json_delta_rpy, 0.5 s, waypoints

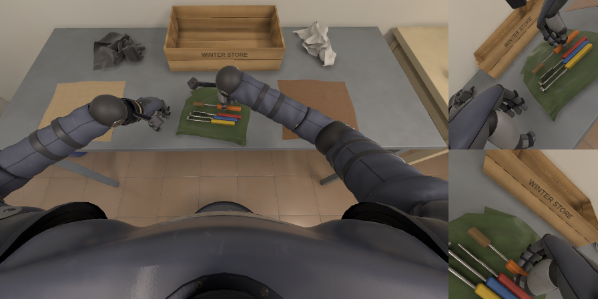R 546 1 45, -10 0 -99, 99 -2 -10, 11, tips 15 33 124, 20 60 125, 4 59 125, -12 56 121, -28 56 109. L 450 218 73, 1 0 -100, -96 29 -1, 40, tips 14 -20 124, 21 -74 125, 4 -74 126, -13 -75 121, -27 -77 109. Base. Head 0 66. Camera 110 0 597, 41 0 -91, 0 -100 0

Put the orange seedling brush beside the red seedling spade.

{"right": {"position": {"x": -2.0, "y": 2.0, "z": -8.0}, "rotation": {"roll": 0.0, "pitch": 2.1, "yaw": 0.0}, "grip": 0.00, "thumb": {"thumb_x": 0.3, "thumb_y": 15.1, "thumb_z": -4.7}, "index": {"index_x": -0.4, "index_y": -9.1, "index_z": -3.5}, "middle": {"middle_x": 0.0, "middle_y": -2.8, "middle_z": -1.5}, "ring": {"ring_x": 0.2, "ring_y": -1.9, "ring_z": -0.7}, "little": {"little_x": 0.1, "little_y": 0.0, "little_z": 0.0}}, "left": {"position": {"x": 0.3, "y": -0.8, "z": 0.2}, "rotation": {"roll": 0.1, "pitch": 0.1, "yaw": 0.6}, "thumb": {"thumb_x": 0.1, "thumb_y": 0.2, "thumb_z": 0.0}, "middle": {"middle_x": 0.0, "middle_y": 0.1, "middle_z": 0.0}, "ring": {"ring_x": 0.1, "ring_y": -0.2, "ring_z": 0.9}, "little": {"little_x": -0.8, "little_y": -0.7, "little_z": 0.9}}, "base": {"forward": -0.4, "left": 0.0, "turn_left": 0.0}}
